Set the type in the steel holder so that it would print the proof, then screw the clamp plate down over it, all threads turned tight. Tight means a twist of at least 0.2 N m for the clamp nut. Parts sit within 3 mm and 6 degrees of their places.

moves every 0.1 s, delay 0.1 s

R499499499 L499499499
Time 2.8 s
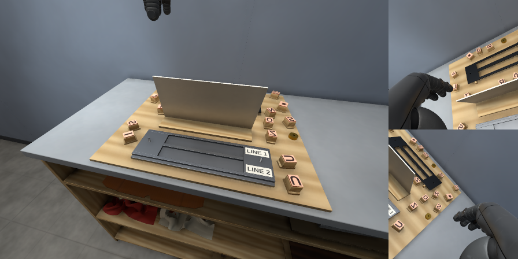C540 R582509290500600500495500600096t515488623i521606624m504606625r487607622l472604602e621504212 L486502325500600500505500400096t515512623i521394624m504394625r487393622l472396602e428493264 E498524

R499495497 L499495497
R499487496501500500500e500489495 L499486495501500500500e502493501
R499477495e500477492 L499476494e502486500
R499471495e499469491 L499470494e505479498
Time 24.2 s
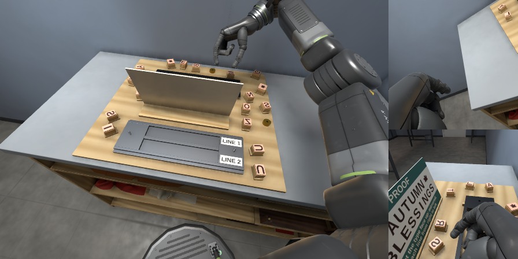C553 R524567370486583446403500524025t515519624i515574625m507544574r490540566l479539560e575546321 L380541277500600500513500401072t515512623i515394624m506457575r490460567l479461560e368540193 E483545

R473512538532495493500e477488503
R473511540534495493500
R475510541535495493500
R477513541534495494500
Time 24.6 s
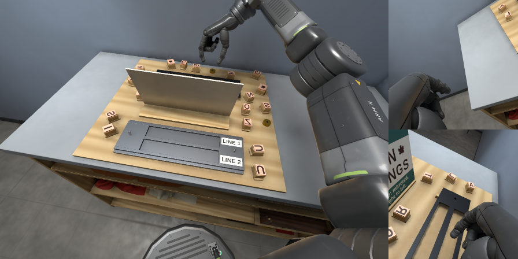C553 R514573387498599487401500517025t515519624i515574625m507544574r490540566l479539560e566543323 L380541277500600500513500401072t515512623i515394624m506457575r490460567l479461560e368540193 E483545

R480517539533496496500
R485519531528496497500
R490518521521497498500
R495513511513498499500
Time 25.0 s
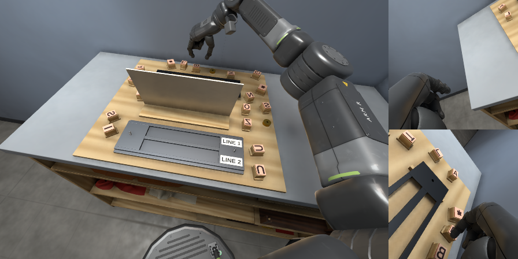C553 R506579402503597526401500511025t515519624i515574625m507544574r490540566l479539560e565546323 L380541277500600500513500401072t515512623i515394624m506457575r490460567l479461560e368540193 E483545

R499506504507499500500
hold
hold
hold
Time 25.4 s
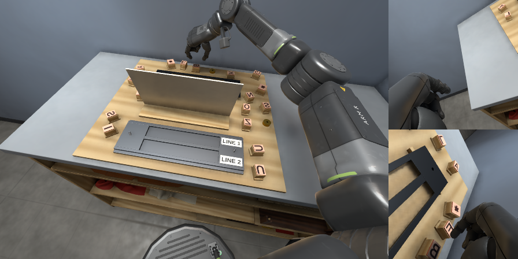C553 R505583406503593537400500509025t515519624i515574625m507544574r490540566l479539560e567549323 L380541277500600500513500401072t515512623i515394624m506457575r490460567l479461560e368540193 E483545

hold
hold
R502498499
hold
R502498499
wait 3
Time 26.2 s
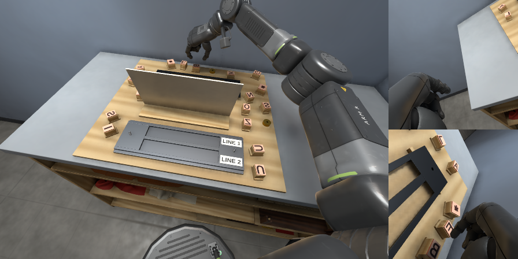C553 R505582406503593537400500509025t515519624i515574625m507544574r490540566l479539560e567549323 L380541277500600500513500401072t515512623i515394624m506457575r490460567l479461560e368540193 E483545

R500508500
R499516501
R499521502e496507501
R500519503
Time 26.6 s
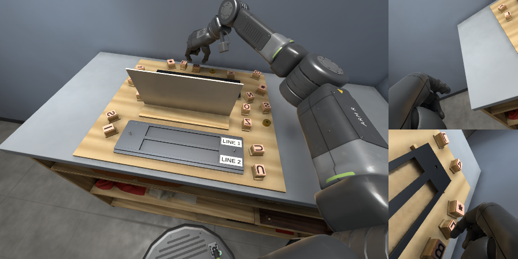C553 R504588406503593537400500509025t515519624i515574625m507544574r490540566l479539560e566551323 L380541277500600500513500401072t515512623i515394624m506457575r490460567l479461560e368540193 E483545

R501514503
R501511503t500503500i500498500
R501506502r500500499l500500499
R501503500t500507499i500494499m500500498r500501498l500500498
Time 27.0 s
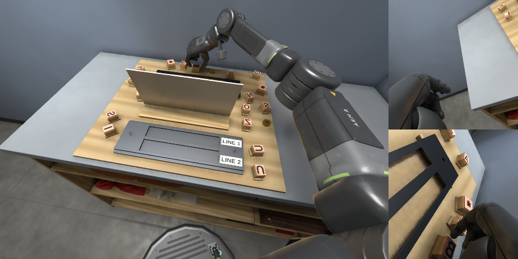C553 R504593408503593537400500509023t515521624i515573625m507544574r490540566l479539560e565553324 L380541277500600500513500401072t515512623i515394624m506457575r490460567l479461560e368540193 E483545

Rt499500500i500501500m500500501r500501500l500499500
Rt500504500i500497500m499500500r500500499l500500499
R501499500t500500501i500500501m500500501r500500501l500500501
Rt500503500i500497500
Rt500503500i500496500m500500501r500500501
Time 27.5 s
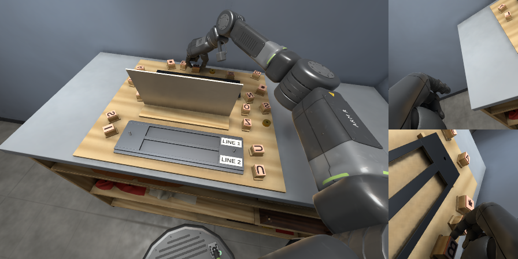C553 R504594408503593537400500509017t515525624i515571625m506544574r490540565l479539559e564554324 L380541277500600500513500401072t515512623i515394624m506457575r490460567l479461560e368540193 E483545

Ri500496500
Rt500501500i499500500
Rt500505499i500496499m500500499r500500499l500500499
Rt500509498i501491498m500500497r500500497l501500497
